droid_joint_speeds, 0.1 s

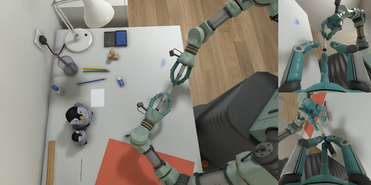R joints 104 12 -137 92 16 38 -133, 456 102 145, -22 83 -52, 13 -50 -85, 11, tips 0 -13 147, 12 7 147, -12 7 146. L joints 13 43 -12 92 -74 85 -108, 444 198 134, 13 -99 -2, 0 -2 100, 36, tips 0 26 147, 22 -13 147, -22 -13 147. Torso joints 307. Camera 391 480 962, 19 -24 -95, -75 -66 2

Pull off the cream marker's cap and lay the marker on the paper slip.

[0.00, 0.00, 0.00, 0.00, 0.00, 0.00, 0.00, 1.00, 0.000, 0.000, 0.000, 0.000, 0.000, 0.000, 0.000, 0.000, 0.000, 0.04, -0.08, -0.06, 0.08, -0.05, -0.13, 0.13, 0.81, 0.000, -0.019, 0.000, 0.000, 0.000, 0.000, 0.009, 0.006, 0.000, 0.000]
